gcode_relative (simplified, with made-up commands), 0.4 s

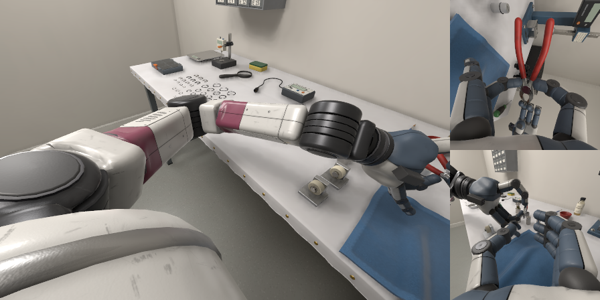R 583 -77 148, 62 78 -2, 78 -62 8, 29, tips 0 -24 145, 23 23 147, 0 23 147, -23 23 147. L 654 12 140, 70 -63 -34, 25 -23 94, 16, tips 0 21 130, 23 -84 143, 0 -12 132, -23 -80 145. Camera 229 67 385, 45 60 -66, 80 -60 0

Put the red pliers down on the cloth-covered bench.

T1 G91 G1 X4.0 Y4.2 Z-0.6 A0.5 B-0.2 C-0.1 S28.8
T2 G91 G1 X0.0 Y0.1 Z0.0 A0.0 B0.0 C0.0 S0.1
